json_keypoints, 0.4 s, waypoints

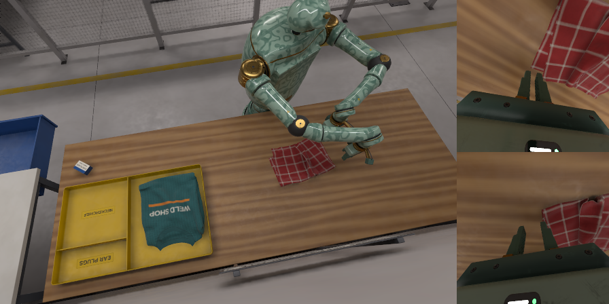R 605 -35 106, 0 1 -100, -25 -97 -1, 31. L 449 -7 93, -1 -1 -100, -18 -98 1, 11. Base. Camera 621 -756 1137, -35 24 -91, 61 79 -3
{"right": {"points": [604.3, -35.8, 226.3, 611.2, -9.8, 106.5, 598.3, -59.6, 106.0]}, "left": {"points": [449.6, -6.4, 213.2, 446.0, -22.5, 93.3, 451.6, 7.9, 93.1]}, "base": [0.0, 0.0, 0.000]}

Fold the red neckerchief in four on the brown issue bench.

{"right": {"points": [604.2, -36.4, 226.3, 611.1, -10.3, 106.5, 598.2, -60.1, 106.0]}, "left": {"points": [436.6, -27.1, 198.9, 433.1, -40.5, 79.0, 438.4, -15.2, 78.8]}, "base": [-0.1, -0.1, 0.000]}
